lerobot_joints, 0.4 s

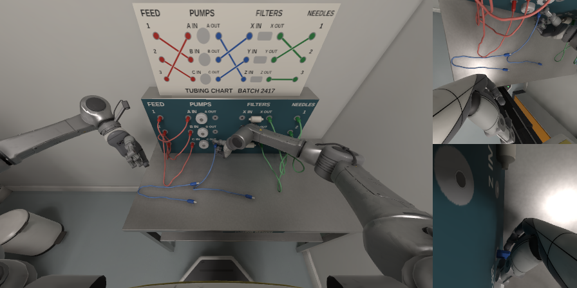R joints 55 35 -64 77 -113 46 -6, 697 13 88, 56 78 -30, -15 -26 -95, 9, tips 17 33 122, 18 69 123, 7 47 75, -11 44 67. L joints 44 74 -51 96 -50 93 -117, 420 244 301, -76 -65 -7, -17 9 98, 17, tips 16 -27 122, 17 -74 123, 7 -47 80, -11 -44 72. Torso joints 786. Base. Head 0 46. Camera 137 2 685, 69 0 -72, 0 -100 0
{"right_j1.pos": 54.8, "right_j2.pos": 34.8, "right_j3.pos": -63.7, "right_j4.pos": 77.4, "right_j5.pos": -112.6, "right_j6.pos": 45.6, "right_j7.pos": -6.4, "right_grip.pos": 8, "right_thumb_x.pos": 16.8, "right_thumb_y.pos": 33.0, "right_thumb_z.pos": 121.5, "right_index_x.pos": 18.1, "right_index_y.pos": 68.9, "right_index_z.pos": 123.1, "right_middle_x.pos": 6.9, "right_middle_y.pos": 47.0, "right_middle_z.pos": 75.1, "right_ring_x.pos": -10.8, "right_ring_y.pos": 43.9, "right_ring_z.pos": 66.5, "left_j1.pos": 43.6, "left_j2.pos": 73.7, "left_j3.pos": -50.6, "left_j4.pos": 96.4, "left_j5.pos": -50.3, "left_j6.pos": 93.2, "left_j7.pos": -116.7, "left_grip.pos": 16, "left_thumb_x.pos": 15.9, "left_thumb_y.pos": -27.4, "left_thumb_z.pos": 122.0, "left_index_x.pos": 17.4, "left_index_y.pos": -74.1, "left_index_z.pos": 123.3, "left_middle_x.pos": 7.0, "left_middle_y.pos": -47.0, "left_middle_z.pos": 79.9, "left_ring_x.pos": -10.8, "left_ring_y.pos": -43.7, "left_ring_z.pos": 71.5, "t1.pos": 785.7, "forward.pos": 0.0, "left.pos": 0.0, "turn_left.pos": 0.0, "pan.pos": 0.0, "tilt.pos": 45.9}

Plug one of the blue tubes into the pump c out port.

{"right_j1.pos": 54.5, "right_j2.pos": 35.8, "right_j3.pos": -63.7, "right_j4.pos": 79.2, "right_j5.pos": -113.1, "right_j6.pos": 45.8, "right_j7.pos": -5.3, "right_grip.pos": 17, "right_thumb_x.pos": 15.6, "right_thumb_y.pos": 27.2, "right_thumb_z.pos": 121.9, "right_index_x.pos": 16.8, "right_index_y.pos": 74.3, "right_index_z.pos": 123.4, "right_middle_x.pos": 6.9, "right_middle_y.pos": 47.2, "right_middle_z.pos": 80.3, "right_ring_x.pos": -10.8, "right_ring_y.pos": 43.2, "right_ring_z.pos": 75.2, "left_j1.pos": 28.4, "left_j2.pos": 72.1, "left_j3.pos": -43.6, "left_j4.pos": 113.5, "left_j5.pos": -62.5, "left_j6.pos": 64.7, "left_j7.pos": -129.1, "left_grip.pos": 16, "left_thumb_x.pos": 15.4, "left_thumb_y.pos": -27.1, "left_thumb_z.pos": 122.3, "left_index_x.pos": 17.2, "left_index_y.pos": -74.3, "left_index_z.pos": 123.2, "left_middle_x.pos": 7.0, "left_middle_y.pos": -47.1, "left_middle_z.pos": 80.1, "left_ring_x.pos": -10.8, "left_ring_y.pos": -43.7, "left_ring_z.pos": 70.8, "t1.pos": 785.7, "forward.pos": 0.1, "left.pos": 0.0, "turn_left.pos": 0.0, "pan.pos": 0.0, "tilt.pos": 45.9}
